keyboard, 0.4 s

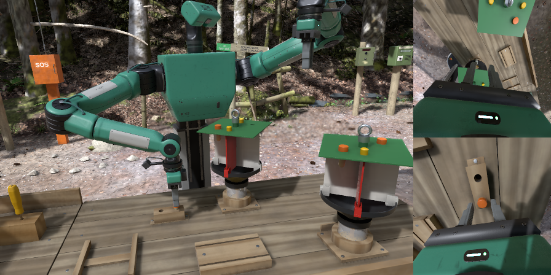R -135 510 907, 0 100 1, -17 -1 99, 41. L 299 51 867, 0 100 0, -50 0 -87, 30. Base. Camera 1368, -1 29 96, 100 4 0

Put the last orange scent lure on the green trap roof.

R> d1 f11 k1
